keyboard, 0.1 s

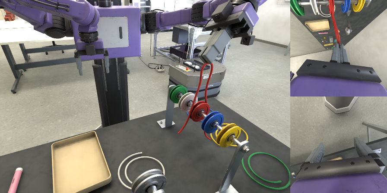R -207 276 650, 0 100 0, 97 0 25, 94. L 142 121 374, -58 62 -52, 40 -34 -85, 3. Camera 1242, 0 52 85, 100 -1 0

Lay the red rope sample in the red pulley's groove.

L> f13 i2 j1 x2
